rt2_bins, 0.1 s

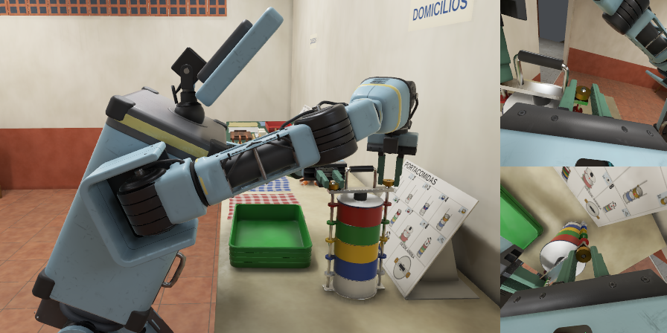R 596 -16 300, 0 0 -100, 87 -50 0, 27. L 458 -13 295, 0 -100 -9, -100 0 0, 27. Base. Camera 189 -928 580, 7 97 -25, 100 -7 0

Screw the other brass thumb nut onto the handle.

0 128 128 125 128 128 128 218 128 128 128 128 128 128 215 128 128 128
